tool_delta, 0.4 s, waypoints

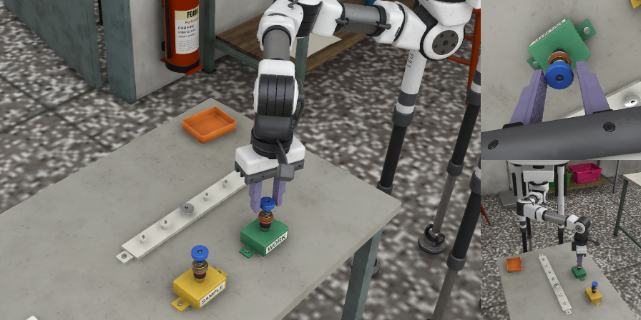R 78 812 907, 0 100 -1, -89 -1 -45, 34. Base. Camera 909, 2 62 78, 100 -4 0

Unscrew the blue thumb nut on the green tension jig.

R501499500500500604500
